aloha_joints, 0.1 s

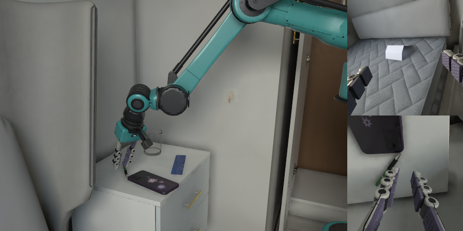R joints 68 75 142 -17 73 55, 235 -871 58, -15 -38 -91, 87 -49 6, 24. L joints -17 24 164 64 42 101, 492 -123 396, 53 -79 -29, -84 -52 -14, 116. Torso joints 7. Camera 1027 -312 468, -88 -41 -25, -43 90 1
[-0.290, 0.427, 2.859, 1.125, 0.738, 1.764, 1.00, 1.183, 1.317, 2.485, -0.304, 1.269, 0.960, 0.20, 0.007]

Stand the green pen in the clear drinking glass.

[-0.290, 0.427, 2.859, 1.125, 0.738, 1.764, 1.00, 1.194, 1.341, 2.456, -0.308, 1.331, 1.137, 0.20, 0.007]
